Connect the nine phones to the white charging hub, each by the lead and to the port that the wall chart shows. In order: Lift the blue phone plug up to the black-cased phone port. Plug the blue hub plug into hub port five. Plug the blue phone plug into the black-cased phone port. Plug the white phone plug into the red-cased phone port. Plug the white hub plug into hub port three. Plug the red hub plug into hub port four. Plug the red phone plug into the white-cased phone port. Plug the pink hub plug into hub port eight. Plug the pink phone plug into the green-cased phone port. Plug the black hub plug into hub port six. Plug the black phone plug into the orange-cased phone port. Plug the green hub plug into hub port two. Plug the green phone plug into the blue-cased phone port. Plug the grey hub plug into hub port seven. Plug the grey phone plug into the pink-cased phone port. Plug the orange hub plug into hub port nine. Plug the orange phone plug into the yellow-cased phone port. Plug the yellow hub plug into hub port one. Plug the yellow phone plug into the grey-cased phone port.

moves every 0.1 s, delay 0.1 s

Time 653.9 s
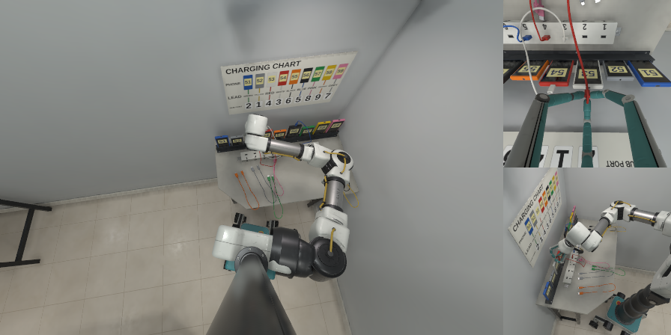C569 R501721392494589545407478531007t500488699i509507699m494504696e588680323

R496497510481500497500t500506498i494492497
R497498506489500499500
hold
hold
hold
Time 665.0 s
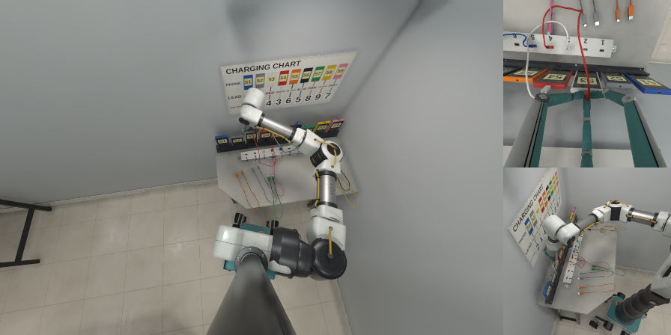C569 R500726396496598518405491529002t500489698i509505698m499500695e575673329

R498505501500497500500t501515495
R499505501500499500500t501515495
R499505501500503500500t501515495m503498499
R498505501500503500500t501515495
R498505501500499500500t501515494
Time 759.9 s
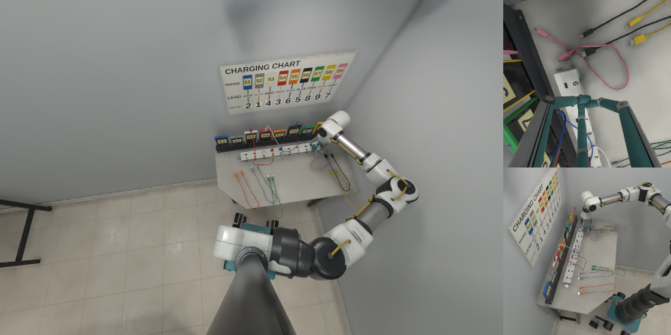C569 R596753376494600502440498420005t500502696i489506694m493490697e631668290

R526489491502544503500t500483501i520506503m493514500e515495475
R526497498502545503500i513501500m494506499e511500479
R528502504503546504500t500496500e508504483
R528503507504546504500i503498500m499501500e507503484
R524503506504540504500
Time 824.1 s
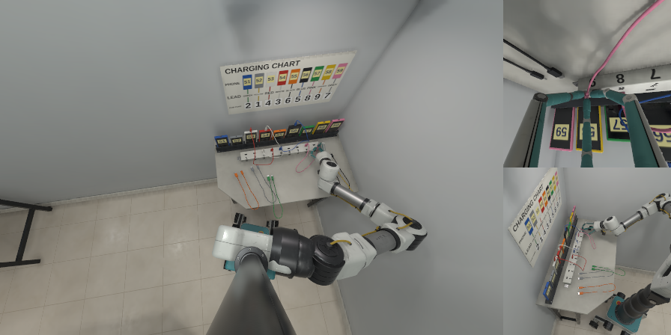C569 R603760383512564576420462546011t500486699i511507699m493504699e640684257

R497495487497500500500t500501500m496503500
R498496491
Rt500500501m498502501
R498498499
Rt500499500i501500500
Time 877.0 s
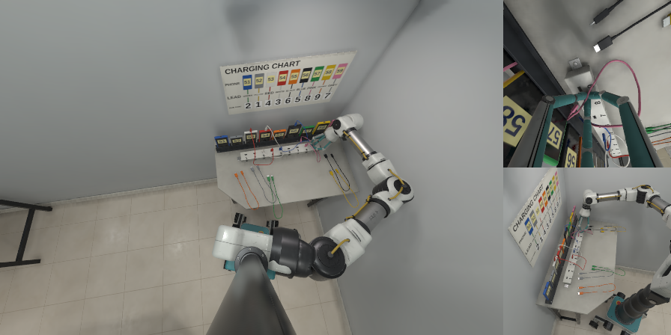C569 R595759386466594507437483424000t500494701i505504702m495503701e629671291

R498476505499507498500t500511496i487492494m513492494
R497469508499511497500t500513495i484490493m515490493
R496463511499514496500e500483504
R495460512498517496500e499479505
R496458511498519495500e498480507
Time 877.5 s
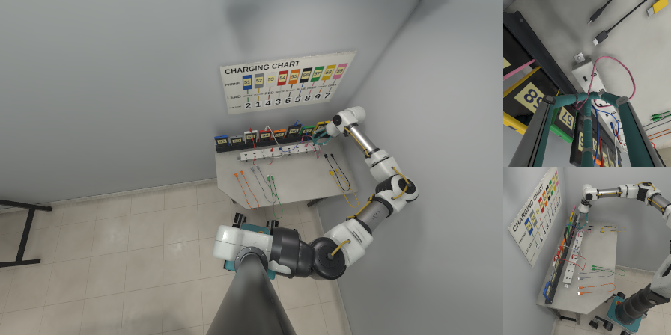C569 R595747390471595510426485434000t500495701i504503701m496503701e630667291

R497458509497521495500e498480505
R498458507497522495500
R500458505497522496500
R499462504498521497500
R499468502498518497500
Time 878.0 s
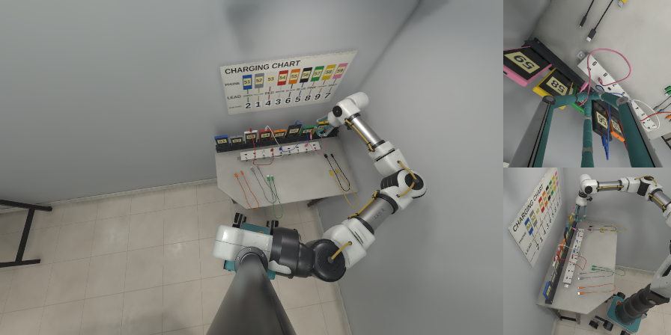C569 R595730394482597514409488461000t500495701i504503701m496503701e629658294

R499477501499513498500
R499486500
hold
R499498499
hold
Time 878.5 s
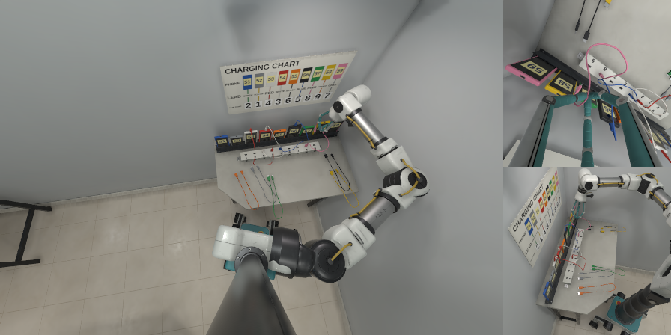C569 R596722395486598515404490475000t500495701i504503701m496503701e629654294

hold
hold
R500501494500502500500
R501504489500505500500
R504508485500508500500
R506510484500511500500
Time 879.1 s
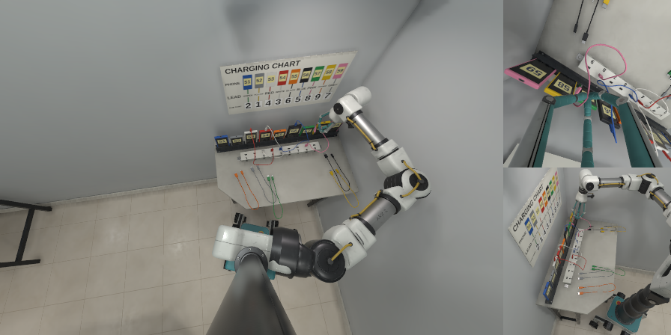C569 R597723393486598516403490478000t500495701i504503701m496503701e630654293

R509514489500514500500
R511517494500516500500
R510520498500515500500
R508522500500513500500
R504521501500510500500e500505499
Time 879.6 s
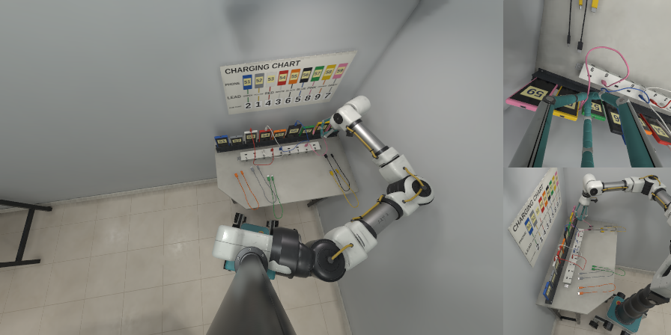C569 R601731390490598518401490499000t500495701i504503701m496503701e633657288

R501520501500508500500e499505501
R499516501500506500500
R499513501500504500500
R499507501
hold
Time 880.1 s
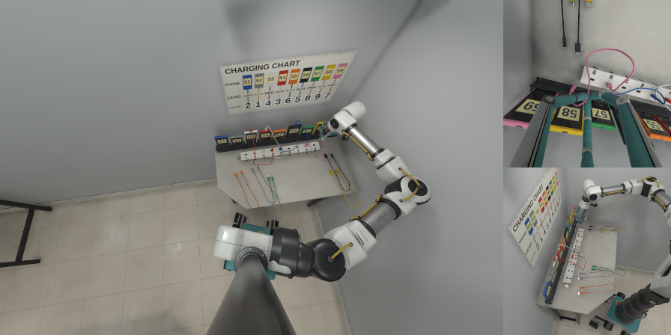C569 R602739391491598519401489509000t500495701i504503701m496503701e632660288

R498499499
hold
hold
R499498499500501499500
hold
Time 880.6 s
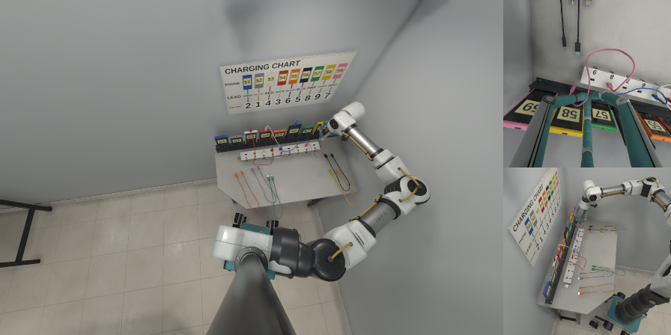C569 R602740391491598519401489509000t500495701i504503701m496503701e632660288

hold
hold
hold
hold
hold
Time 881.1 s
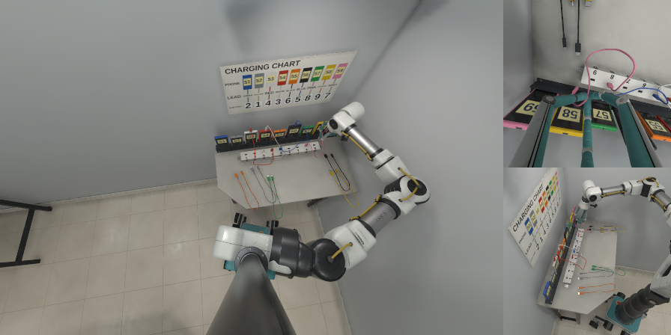C569 R602739391492598519401490510000t500495701i504503701m496503701e632660289

hold
hold
hold
hold
hold
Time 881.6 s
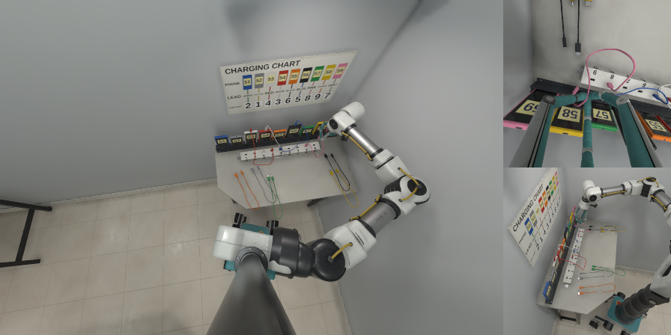C569 R602739391492598519401490510000t500495701i504503701m496503701e632660289

R497499499500498500500
R494500499500496500500
R490500499500494500500
R487500498500492500500
R485500498500490500500
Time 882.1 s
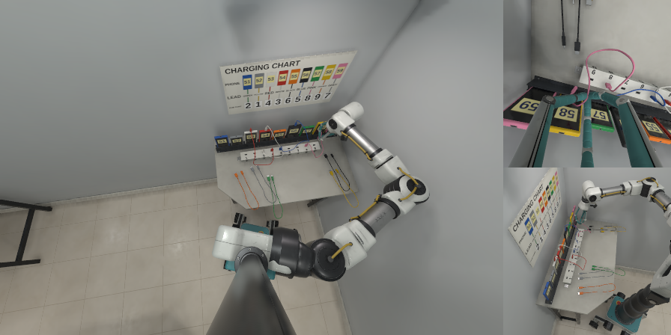C569 R600740391491598518401490505000t500495701i504503701m496503701e632660289

R485501497500490500500
R489501495500491500500
R493501492500494500500
R499500488
R502500484
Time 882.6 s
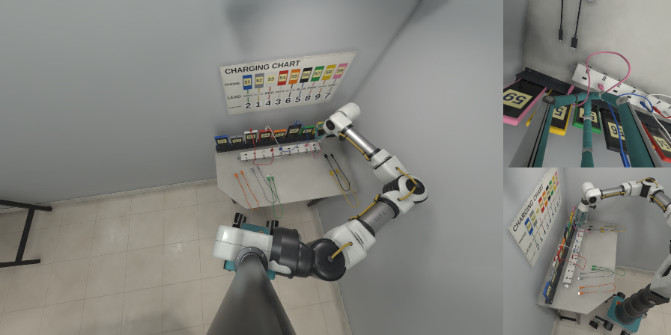C569 R596741389489598517401490493000t500495701i504503701m496503701e632661289

R504501483
R504501483
R504502484
R503502485
R503504485
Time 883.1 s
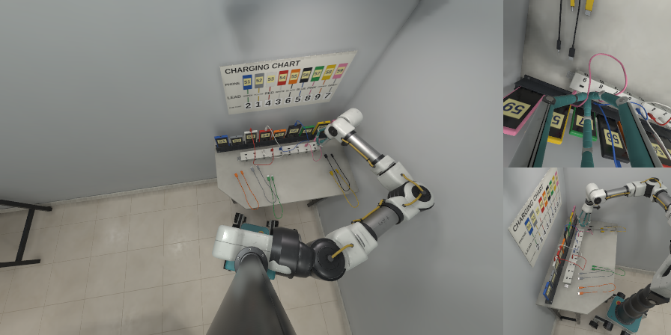C569 R598742383489598517401490492000t500495701i504503701m496503701e635661284

R503505485
R504507485
R504507485
R504507485
R503506486
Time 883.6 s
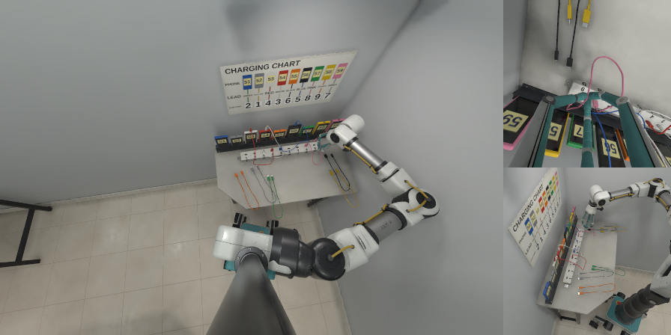C569 R600745377489598517401490492000t500495701i504503701m496503701e638662278

R503506486
R503507486
R503508486
R503510487
R503510489
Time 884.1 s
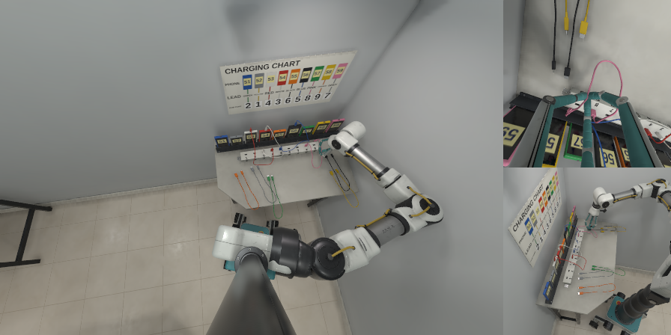C569 R602748371489598517401490492000t500495701i504503701m496503701e640663273

R502511490
R503511490e503500491
R502512489
R502511490
R502510491
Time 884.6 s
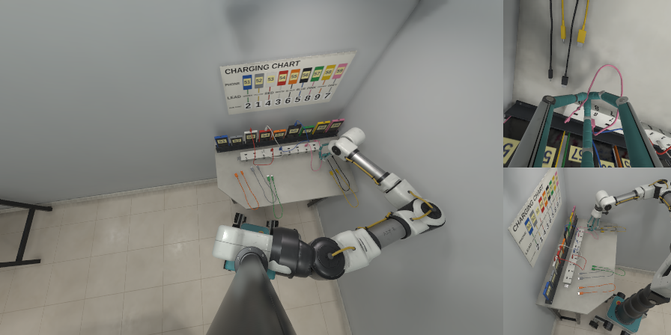C569 R604755366489598517401490492000t500495701i504503701m496503701e641665269

R501508492
R501505494
hold
hold
hold
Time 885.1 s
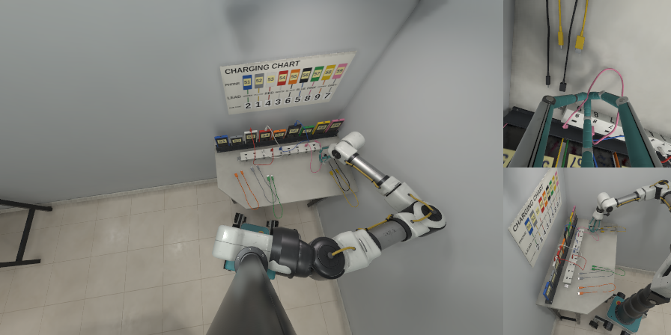C569 R604757364489598517401490492000t500495701i504503701m496503701e642665267

hold
hold
R498500497
R498502495
R498504493
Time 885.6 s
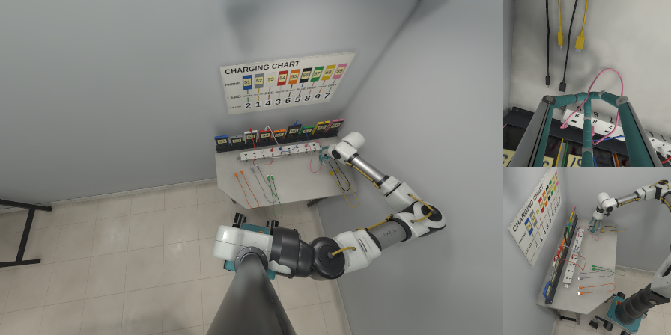C569 R604758364489598517401490492000t500495701i504503701m496503701e642665267

R498506491
R497507490
R497507489
R497507490
R498507491
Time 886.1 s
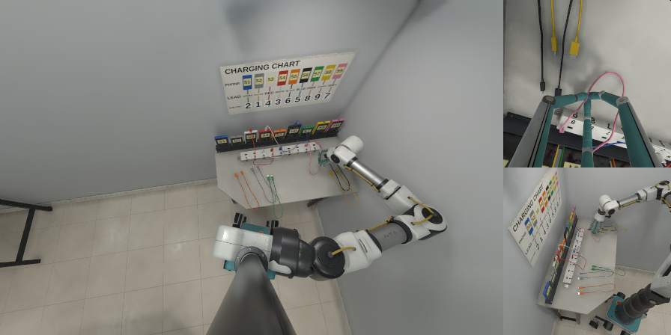C569 R604761361489598517401490492000t500495701i504503701m496503701e643666265

R498508491
R498508491
R498508491
R498508492
R498507493
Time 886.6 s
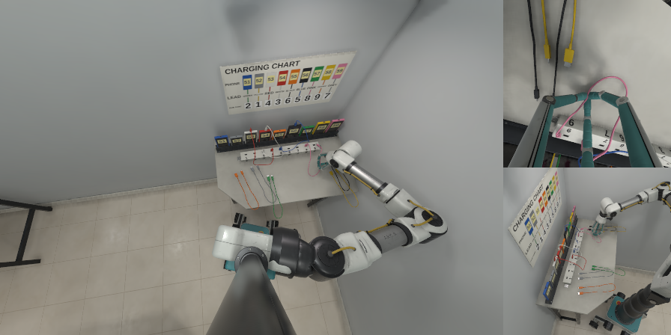C569 R603765357489598517401490492000t500495701i504503701m496503701e643667263

R499506494
hold
hold
hold
R498501500501500500500t500516493i480488490m520488490
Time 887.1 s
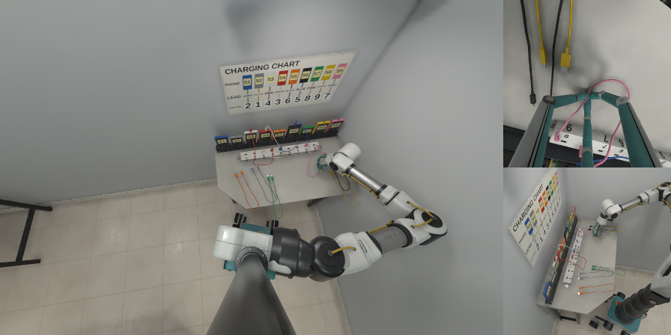C569 R603767355489598517401490492000t500495701i504503701m496503701e643668261

R498502500t500522490i473484485m527484486
R498503500t500514493i482488489m518489490
Rt500498498i498498496m501498496
Rt500488499i510504498m490505498
Rt500487501i511506500m489506500
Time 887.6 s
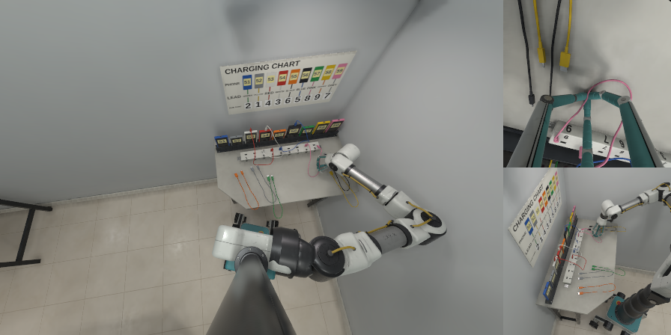C569 R603768356489598518401490492002t500491699i506503699m494504698e643668261

Rt500490501
Rt500497501
hold
R499498499t500501500
R499495499
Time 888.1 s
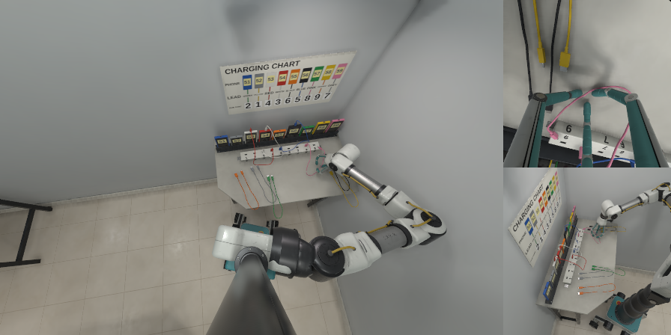C569 R603768356489598518401490492022t500482700i515509700m485509700e643668261

R500491500501500501500
R500485500502500502500
R501481501503500502500
R503477504506502503500
R506474508509504505500
